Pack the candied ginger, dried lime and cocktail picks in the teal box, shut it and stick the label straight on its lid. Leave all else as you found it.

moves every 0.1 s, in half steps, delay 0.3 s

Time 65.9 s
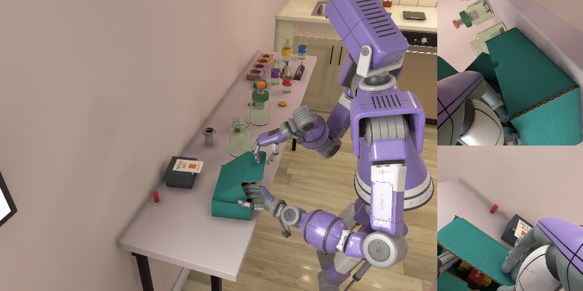C535 R539708527488599502402488518017t515530624i521563625m504561624r488564622e605715562 L517733502403519517483502402003t516460622i519443625m504442625r488436620e611702420

R498502501m500502501 L499492430500500497500t500503501i501498500r500502501
Rm500502501 L475488431502504483500t500505502i501497501r500500501
L464482447505508471500
Rm500503501 L460478471506510465500t500503501
Rm500502501 L462482486505510464500t500499501i501502500m500502500r500502500
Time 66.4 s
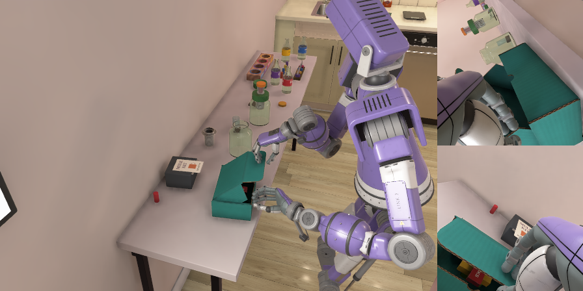C535 R539708527488599502403488519017t515530624i521563625m504562625r488564622e605715562 L529730493403519518482502402009t515463622i519441625m504438625r488438621e623696413

L466482496503508465500t501497500m500501500
Rm500502501 L470484498504508466500t501490497i500506498m500503499
L473486501505508471500t500497500i500504500m500504500r500504500
L473488501505508474500t500498500i500501500m500501500r500503500
Rm500501501 L475490504503508475500t500504502r500501500e441454505
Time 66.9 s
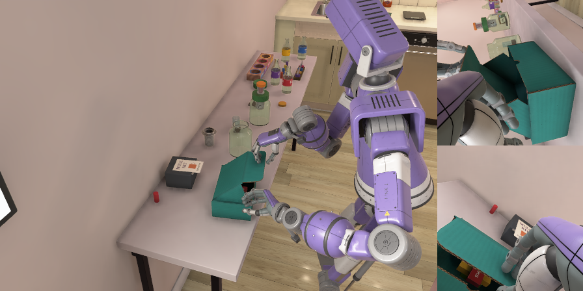C535 R539708528488599503403487519018t515530624i521563625m504564625r488564622e605715563 L521726486414545526477511403012t515466624i521440625m504439625r488439621e599676399

L472490506503508475500t500498500i500504500m500504500r500505500e447466510
L469490512504508469500t500497500i500504500m500504500e444470516
L465490517504508466500t500496500i500504500m500504500r500505500
L459490522505508464500t500497500i500504500m500504500r500504500
L455490527505510464500t500497500m500504500
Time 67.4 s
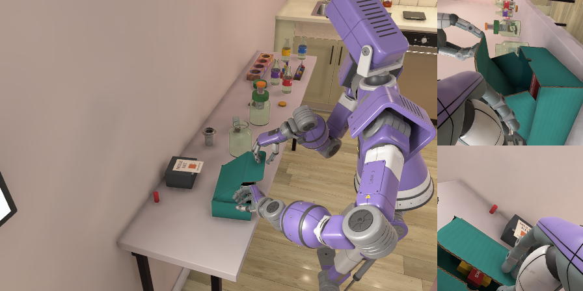C535 R539708528488599503403487519018t515530624i521563625m504564626r488564622e605715563 L514724487429562533474521406006t515463624i521443625m504441625r487443622e582662399

L450490533505510461500i500501499m499500500
L449492539505510461500t501491497i500505498m500501499
Rm500500501 L451494551506510462500t501484494i499509496m500503498
Rm500500501 L453496564506508465500t501484494i499510497
Rm501500500 L465498585503506475500t501495498i499505498m500501500
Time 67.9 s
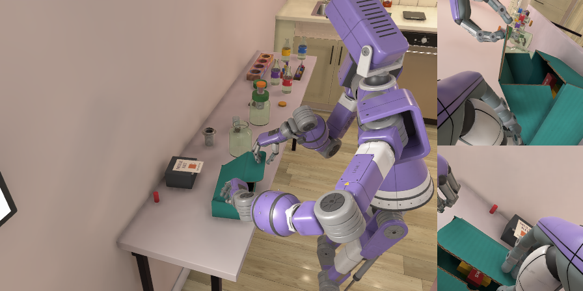C535 R539708528488599503403487519018t515530624i521563625m504564626r488564622e605715562 L506722492451578540475531408000t515459624i521448626m504448625r487449622e566657407

Rm500500499 L480504599502504486500t501499500i500504499m500499501
L501516593i500503499
L514524567t501498499
L515520539500498500500
hold
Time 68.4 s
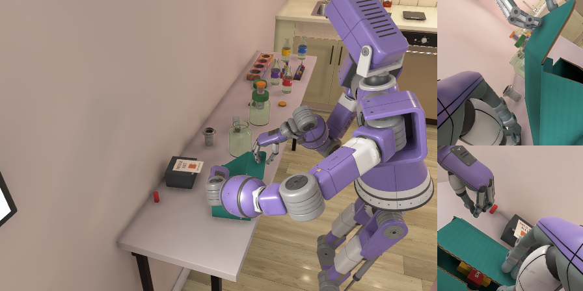C535 R539708528488599503403488519018t515530624i521563625m504563626r488564622e605715562 L496722509479586546478541412000t514456624i521448626m504448624r487449622e549660426

hold
hold
R496502501 L508508497
R494506502500498507500 L513514497500498500500
R497514502503498520500 L510512497
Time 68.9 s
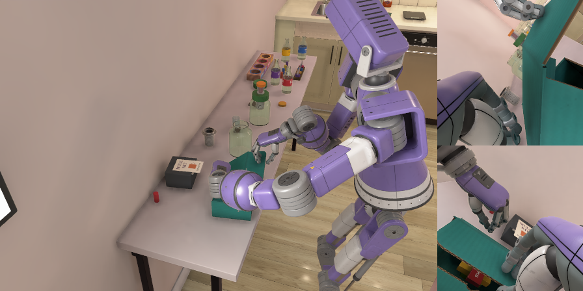C535 R539708528488599503403488519018t515530624i521563625m504564625r488564622e605715563 L498725521480587546479542412000t515457624i521448626m504448625r487449622e547662431

R504520502506500531500
R506524501506500538500
R504524499506500541500m500501501
R504526499506500541500t500504499e553502553
R503526500506500541500e546498550
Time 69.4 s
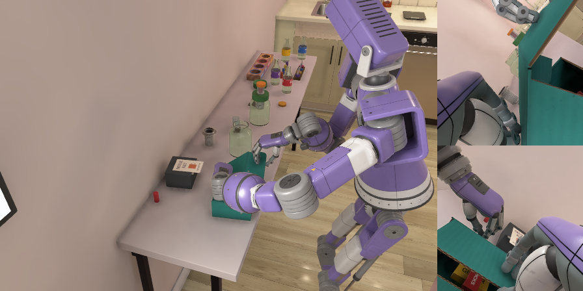C535 R538710528476597505405476518020t515528625i521563625m504563625r488564622e610716567 L500727520479586546480542411000t515457624i521448626m504448625r487449622e548663430

R500526500508500540500t500505499e540496545 Lt501496500i499504499
R498526501506500538500t500504499r500499500
R496520501504500525500t500508499i500498500m500499500r500495500 Lt501496499
Rt501512497i499495499m500497499 Li500504499m500501500
Rt501516496i499494498m500496499
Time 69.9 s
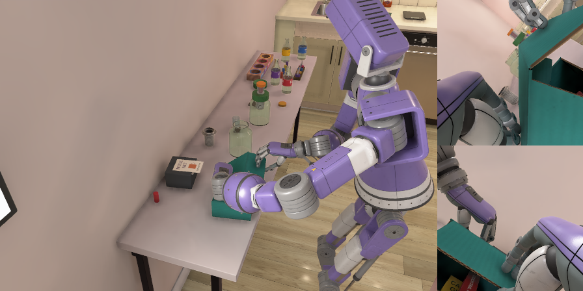C535 R538716528442581511421441515021t515527625i521563625m504563625r488564622e623717579 L500727520479586546480542411000t514457624i521448626m504448625r487449622e548663430

R496502501t501514497
Rt501511497i500498499m500497499
Rt501509498
Rt501507498i500502501
Rt501506499m500498500 Lt501496499
Rt501505499 Li501503499
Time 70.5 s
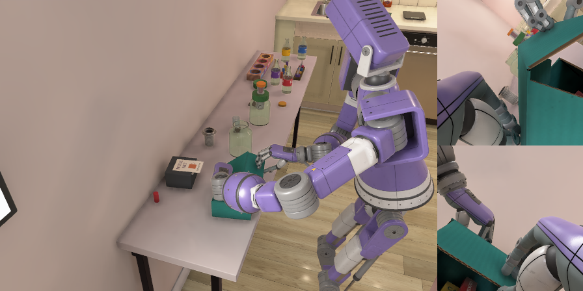C535 R538717528436576512425435514016t515530624i520559624m504563625r488559622e626716581 L500727520479586546480542411000t514458624i521448626m504448625r487449622e548663430

R496502501500500500500t501504499i500503501 Lt501497499
R494506502502500506500t501503499 Li500503499
R494510502503498513500i501502500m500501500 L503504500t501496499
R492514503502498519500t500503499
R492514503503498520500t501505499
R491514502504500522500t501509498i500498500m500500501
R491514502504500522500t501514497i499495499m500499500
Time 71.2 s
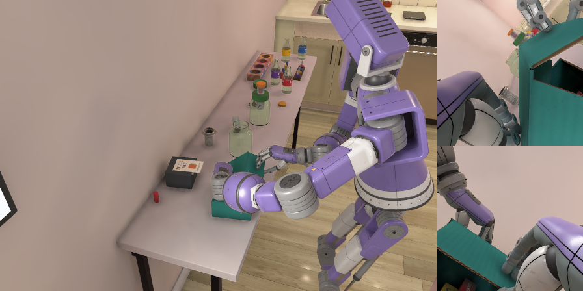C535 R538718528433573513428432513019t515527625i521562625m504561624r488559622e627716582 L500727520479586546480542411000t514458624i521448626m504448625r487449622e548663430

R491516502503500520500t502517495i499493498m500497500
R490516503503500520500t501515496i500495499m500498500
R490516503502500516500t501513497i500497499 Lt501497499
R487514503t501510497
R485516504t501508498i500499500m500498500
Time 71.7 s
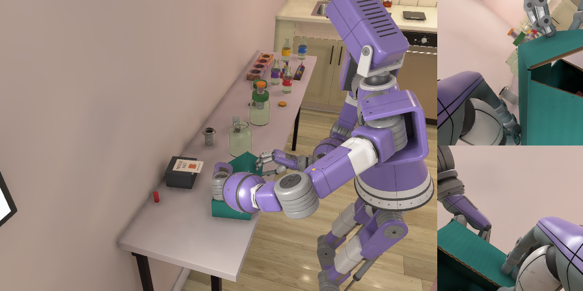C535 R537720528421559514442419510017t515529624i521561625m504562624r488559622e628716585 L500727520479586546480542411000t514457624i521448626m504448625r487449622e548663430

R482520503500500497500t501506498i500501500m500499500
R481522505500500493500
R481520505497500490500t500505499r500499500
R487520503497500490500t499496502i500504502m500502501r500505500 L503506500
R492522503497502490500t499495502i500505502m500503501e492500499 L504508499
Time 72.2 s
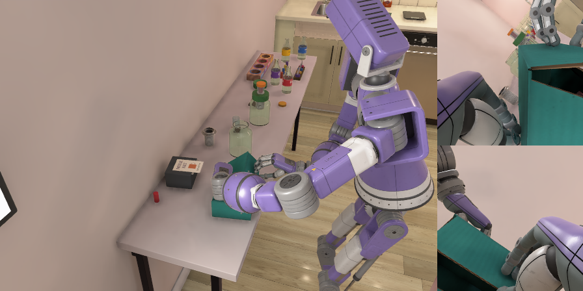C535 R535724529417553515447415509016t515530624i521560624m504562625r488559622e627716585 L500727520479586546480542411000t514458624i521448626m504448625r487449622e548663430

R497522502500502493500i500505502 L504508499
R498516501i500505501 L504508499
hold
Ri501504501
R496500501
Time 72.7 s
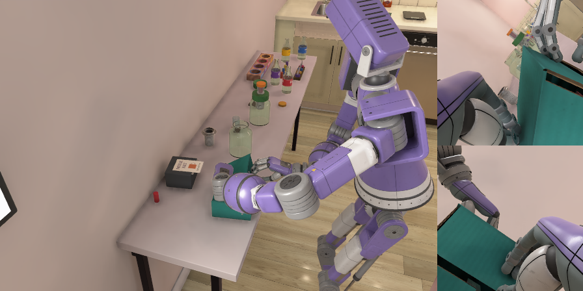C535 R533729529421560514441420511017t515531624i521561625m504563625r488563622e626716584 L500728520479586546480542411000t514458624i521448626m504448625r487449622e548664430

R500500500m500499500 L500500500500500500500
Ri500504501
hold
hold
hold
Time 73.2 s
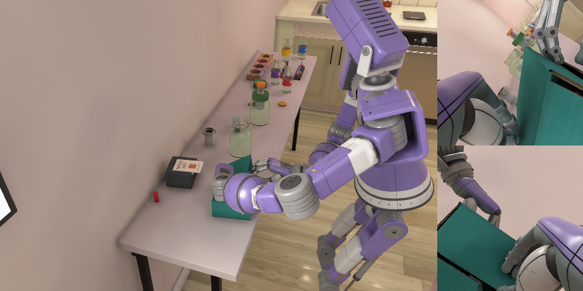C535 R533730529421560514441420510018t515530625i521563625m504564625r488564622e626716584 L501728520479586546480542411000t514458624i521448626m504448625r487449622e548664430

hold
hold
hold
hold
Ri500503501
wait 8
Lt500497499
hold
hold
hold
Ri501502500
hold
hold
hold
hold
Ri500502501
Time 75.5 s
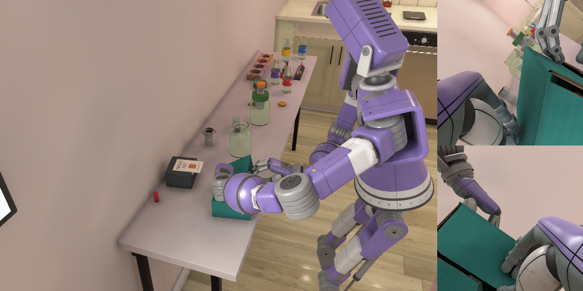C535 R534730529421560514441420510018t515530625i521563625m504563625r488564622e626716584 L501728520479586546480542412000t514458624i521448626m504448625r487449622e548664430

R497500500
hold
Ri499502500
hold
hold
hold
Ri500502501
hold
hold
Ri501502501 Lt501496499
hold
hold
hold
Ri500503500
Lt501497499
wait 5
Ri500502501
hold
hold
R495504504500498500500 L498504501
R494508505i500503501 L498508501500498500500
R495512504 L501510502
R498514501 L503512500
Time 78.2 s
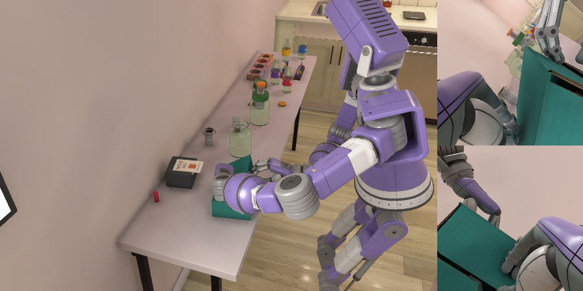C535 R533730529421560514441420510018t515530625i521563625m504563625r488564622e626716584 L501728520479586546480542412000t514457624i521448626m504448625r487449622e548664430

R501516502501500504500 L504512499497500500500
R503518500500500507500 L504514499
R503518500500500507500 L506514501
R503516500501500504500 Lt502490496i500507497m500503499
L503512500t503482493i499512495m501505498
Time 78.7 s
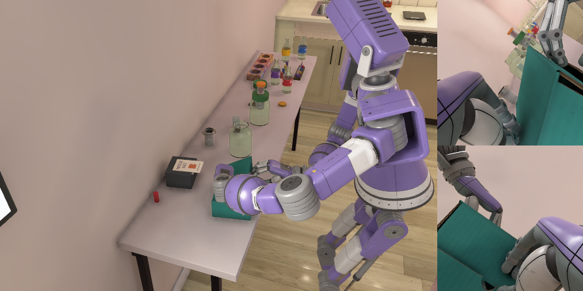C535 R533733529420559513442419510018t515530625i521563626m504563625r488564622e626716585 L501728520478586546481542411000t514457624i521448626m504448625r487449622e549664430

R500502500 Lt503480491i499514494m501506497
Lt503480492
Ri500504501 Lt503482492m500505497
Li497514494
Rm500501500 Lt503485493i497513494
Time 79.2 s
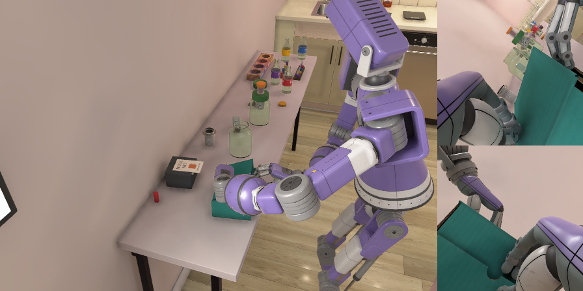C535 R534736529418556514445417509018t515530625i521563625m504563625r488564622e627716584 L501729520478586545481542411000t514454623i522448626m504449625r487449622e549665430

Lt503484493
Ri500505501 Lt503485493i499513495
Lt502493497i500508497m500502499
R506490501 Lt501501500i500504499m500499500
R517476499499500496500i501506501r500501500 Li500503499
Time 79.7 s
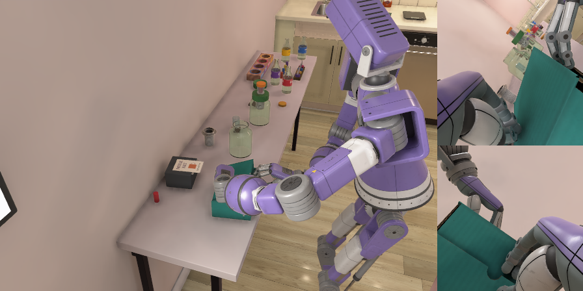C535 R534736529418556514445417509018t515530625i521562625m504563625r488564622e627716584 L501729520478586545481542411000t514453623i521448626m504449625r487449622e549665430

R516452498497500487500t500497500i501508501m500503501r500503500 Lt501500499
R507430500496502475500t500499500i500501500m500501501r500501500e507500502 Lm500501500
R489430499495500471500t500495500i500501499m500505500r500505500e488502491
R474442492496500468500t501500500i500496499m500500499r500501500e471504479
R457476487496500472500t500494500i500503500m500505500r500505500e458506469
R444508483496500478500t500499500i500501500m500501500r500501500e452504467
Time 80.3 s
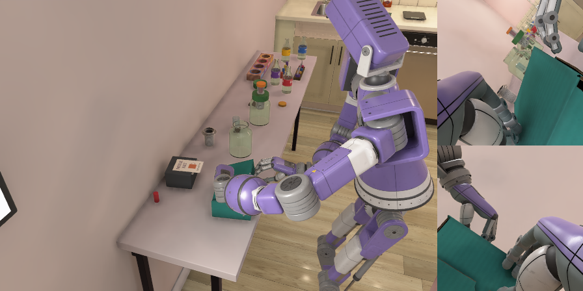C535 R537727529424563513438423511024t515528625i521569626m504565626r488566622e629716585 L501729520478586545481542411000t514456623i522447626m504448625r487449622e549665430

R459534486497500482500t500494500i500506500m500506500r500506500 L504508499
R487538493498500484500t500499500i500501500m500502500r500501500 L504504499
R513540497499500486500t500495500i500505500m500505500r500505500 L503496498
R520540497497500487500t500492500i500508500m500509500r500508500 L501486494
R516540498497500487500t500492500i499509500m500509500 L493472488
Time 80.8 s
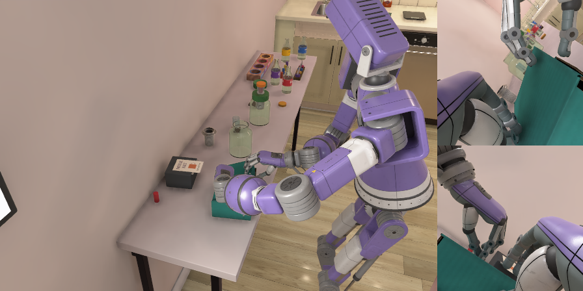C535 R528724526440579510422439514030t515524625i521570626m504569625r488570622e620717579 L501729520478586545481542411000t514456623i522447626m504448625r487449622e549665430

R510538500499500488500i499506499m501506500 L493466480
R504532499498500491500m501503500 L493464468
R503524500 L495466461
R500520500m500499500 L495468458
R500518500i500499500 L497476460
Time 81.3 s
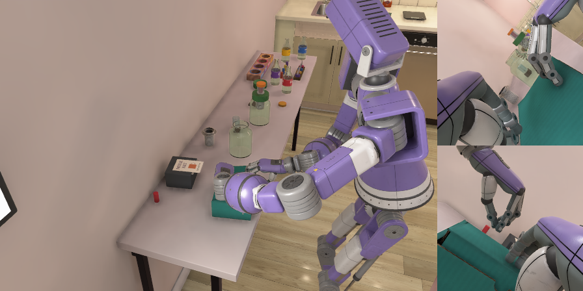C535 R532734525449586509416448514051t515515625i521580626m504581625r488580622e623717578 L501725518478587545481541411000t514456623i522448626m504448625r487449622e549661427

Ri500498501m500497500e495498506 L498484461
R500506500m500496500 L500492467
L499496478
Ri501499500m500496500 L500500490
Ri501498500m500495500
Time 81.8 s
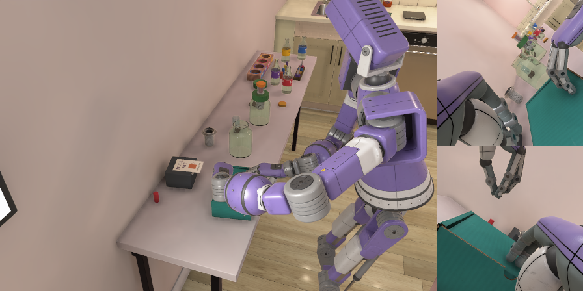C535 R532738525450586508415450515053t515514625i521581625m504583625r488580622e623717578 L500718508478587545481541411000t514456623i522448626m504448625r487449622e553656420

Rm500494500
hold
R504482499m500494500 L503504498500510503500
R512452499i500499499m500493499 L506506495498524507500
R500426507500498500500m500498500 L508508494496532511500
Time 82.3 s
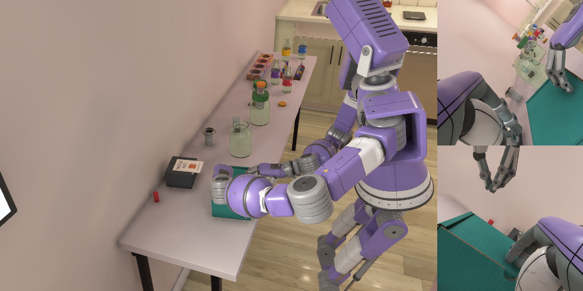C535 R532738525450586508415450515051t515514625i521580626m504582626r488580622e623717578 L500717505478587545481541411000t514456623i522448626m504448625r487449622e554656419

R483416521501498502500t500501500i500498500m500499500r500499500 L508508494494534512500
R455426537t500503499r500497500e453490518 L506506495496524508500
R433444547502500503500t500501500i499500500r500498500e442484527 L500502497498512504500
R417462556501500504500t500504500i500497500m500498500r500495500e444480533 L499502498
R411474561500500507500t500505500i500497500r500494500e451476535 Li499503499
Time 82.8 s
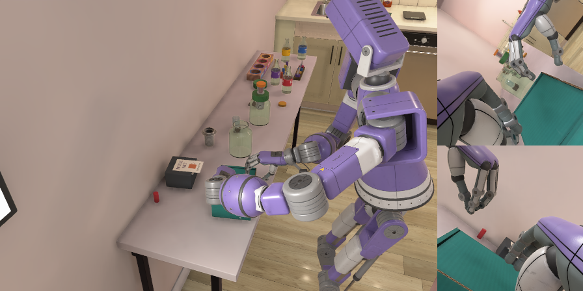C535 R531723528450586508415449514047t515515625i521577625m504576625r488579622e621717579 L502719504482587547459536417000t514456623i522448626m504448625r487449622e551657422

R409488562500500507500t500501500i500499500m500499500r500498500e457476536
R409498562500500507500t500504500i500496500m500495500r500496500e462476532
R411510561502500509500t500504500i500495500r500496500e467480526 Li500503499
R412522560501502512500e472482519
R419544549501502514500i500499500
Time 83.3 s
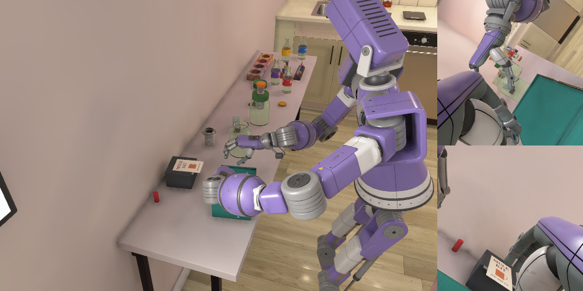C535 R509716542446584509417446513040t515519624i521575625m504574625r488574622e607711587 L502719503483587547456536418000t514456623i522448626m504448625r487449622e551657423

R426562539502504516500t500499500i500499500
R451556522501502512500t500503500i500498500m500499500
R479528506t501510498i500494499m500497499
R497506500500500503500t500501500i500501500m499500500r500501500
Ri500502500m500501500
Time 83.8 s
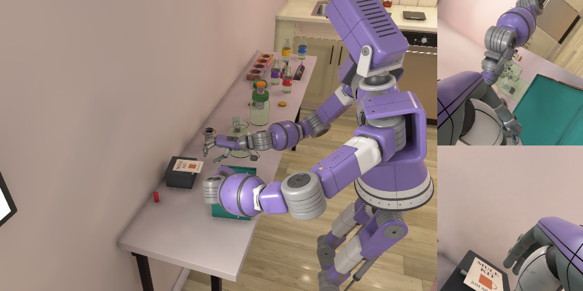C535 R489723555439578511423438514032t515523624i521570625m504570625r488569622e601708589 L502719503483587547456536418000t514456623i522448626m504448625r487449622e551657423

hold
hold
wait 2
R502502499
hold
hold
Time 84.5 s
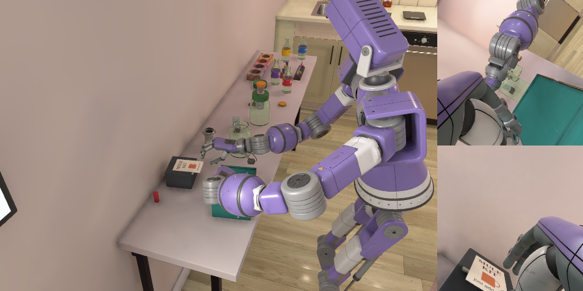C535 R487727556437577511425436514030t515524624i521570625m504569625r488570622e600709587 L502719503483587547456536418000t514456623i522448626m504448625r487449622e551657423

hold
R488520501
R476538501
R468542502500502500500
R467530503
R469520506
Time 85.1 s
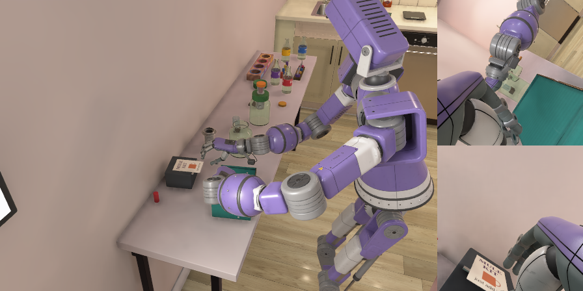C535 R486728556437577511425436514030t515524624i521570625m504569625r488570622e600709586 L502719503483587547456536418000t514456623i522448626m504448625r487449622e551657423

R474510505t500503500i500498500m500498500r500497500
R484502502i500499500m499500500
R494500499t501507499i500497500m500498500r500495500
R500496500t500504500i500496500m500496500r500496500
Rt500503500i500496500r500495500
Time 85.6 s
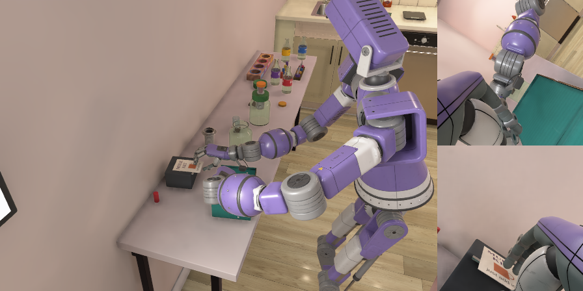C535 R478735557437577512425436515029t515525624i521569625m504569625r488570622e595708581 L502719503483587547456536418000t514456623i522448626m504448625r487449622e551657423

R500496503t499502500i500496500m500495500r500495500
R500496500t500503500i500496500m500495500r500495500
R500496500t500503500i500496500m500495500r500495500
Rt500503500i500496500m500495500r500495500
R500498500t500503500i500495500m500495500r500495500
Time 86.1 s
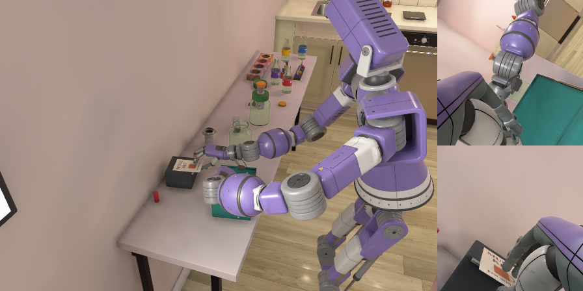C535 R478735557437577512425436514018t515531624i521564625m504564625r488562622e594708581 L502719503483587547456536418000t514456623i522448626m504448625r487449622e551657423

Rt500503500i500495500m500495500r500494500
R500498500t500503500i500495500m500495500r500495500
Rt500504500i500495500m500495500
Rt500504500i500495500m500499500
Rt500505500m500500499
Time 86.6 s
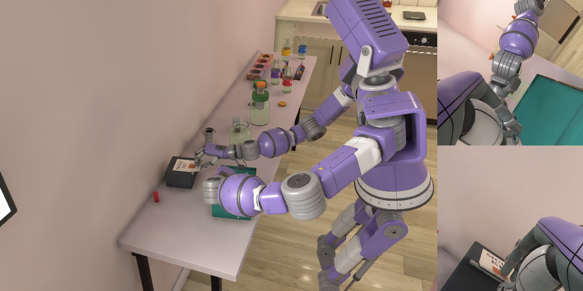C535 R478734557437577512425436515006t515535624i521557625m504556625r488554622e594708581 L502719503483587547456536418000t514456623i522448626m504448625r487449622e551657423

Rt500504499i500497499m500497499r500496499
Rt501511496i499494497m500495498r500495499
R498500501t502517493i499490495m500493497r500497499
R496492501t502518493r501497498e493494508
R491484502i499490496r501496498
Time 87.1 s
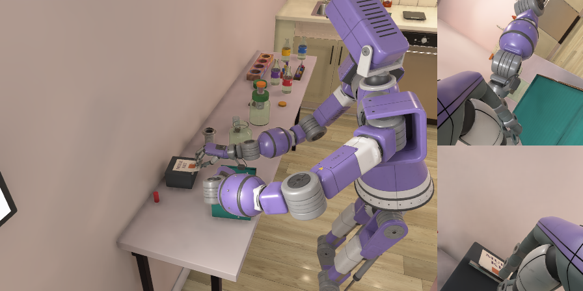C535 R478734557437577512425436514003t515536625i521554626m504555626r488552622e595708581 L502719503483587547456536418000t514456623i522448626m504448625r487449622e551657423

R490474503m501494497
R491468502t501513495
R490466503i499490496
R488464501
R487464503
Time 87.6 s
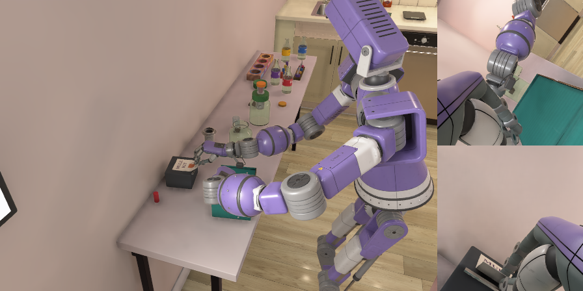C535 R476731558437577512425436514000t515541623i521552625m504552625r488549621e593706583 L502719503483587547456536418000t514456623i522448626m504448625r487449622e551657423

R487462503
R485460504
R484452502
R488440501e478478514
R500434497500500503500e485482519
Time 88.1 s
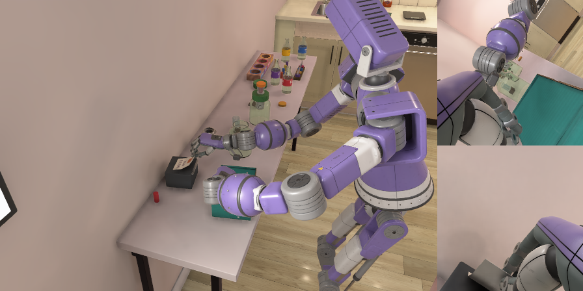C535 R473722558437577512425436514000t515542623i521552625m504552625r488547621e589704584 L502719503483587547456536418000t514456623i522448626m504448625r487449622e551657423

R532446483502500509500
R566470464502500516500
R591488450502498519500
R597498446499500516500
R599504442500500513500e568538483
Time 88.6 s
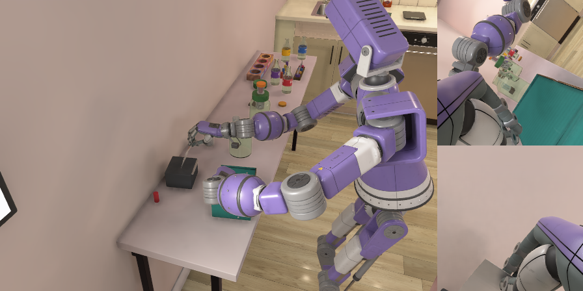C535 R472708558436576512426435515000t515542623i521552625m504552625r488547621e586701587 L502719503483587547456536418000t514456623i522448626m504448625r487449622e551657423

R596502438500500513500e563532480
R595502437503500513500e563530474
R592506436501500514500e562530470
R590514436501502517500t501511496m500494497e564526468
R580522441499502518500e558520470
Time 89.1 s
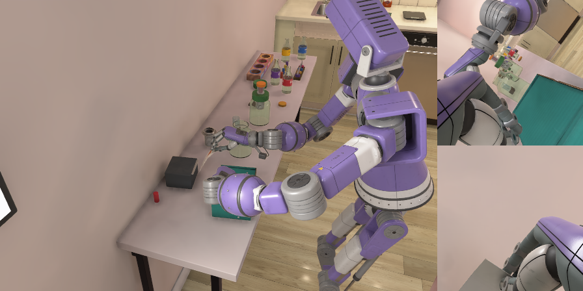C535 R496706543426566512436425513000t515542623i521552625m504552625r488547620e603711584 L502719503483587547456536418000t514456623i522448626m504448625r487449622e551657423

R549516462500500513500e538510481
R519510485e515504493
R500504500501500502500
R498502501
hold
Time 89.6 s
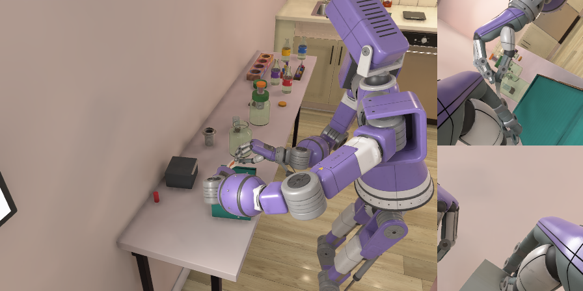C535 R516708529417555513447416514000t515541623i521552625m504552625r488547620e618717577 L502719503483587547456536418000t514456623i522448626m504448625r487449622e551657423

R500502500
R499518498506496498500
R499536496510492497500
R505542494512492499500
R514540495509496498500
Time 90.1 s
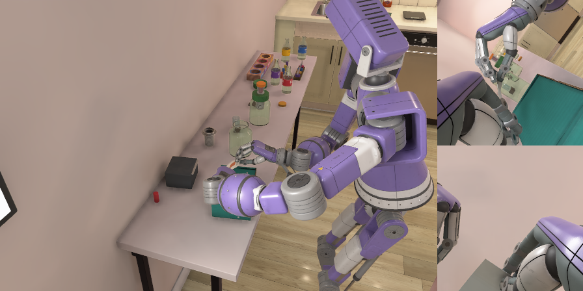C535 R517709529417554514447416513000t515541623i521552625m504552625r488547620e618717577 L502719503483587547456536418000t514456623i522448626m504448625r487449622e551657423

R519534495504498499500
R520532497
R520530497t501510496i499489495
R520532497500500503500
R519534498501500504500
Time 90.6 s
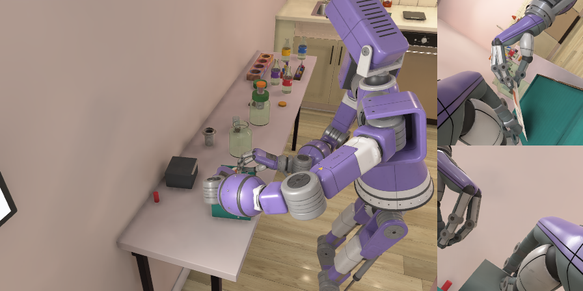C535 R519718528417554514446416504000t515541623i521552625m504552625r488547620e620717579 L502719503483587547456536418000t514456623i522448626m504448625r487449622e551657423

R516532498501500504500
R513532497501500504500
R509528498501500504500
R504518499501500504500
R502506499
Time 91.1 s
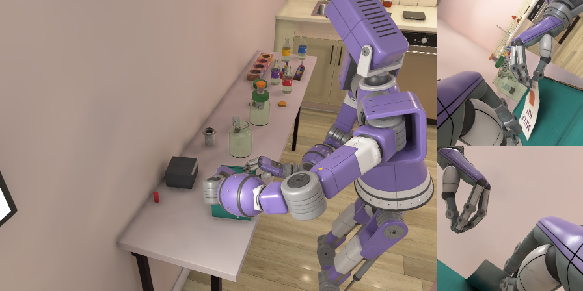C535 R524726527416552514448415504000t515541623i520551625m504551625r488547620e624717579 L502719503483587547456536418000t514456623i522448626m504448625r487449622e551657423

hold
hold
L504510532
L509518561
L514524580
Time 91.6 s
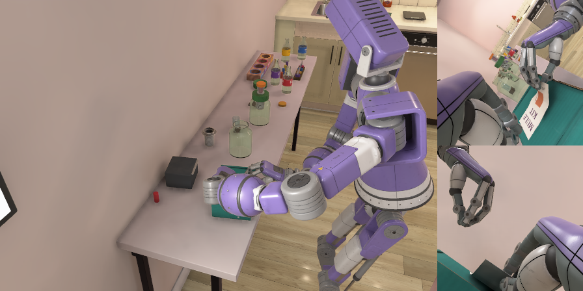C535 R525730527414550514450413503000t515541623i520551625m504551625r488547620e624717579 L502719503483587547456536418000t514456623i522448626m504448625r487449622e551657423

L510524575500498500500
L511530570
L510536558
L507538545
Rt500510497 L505538536
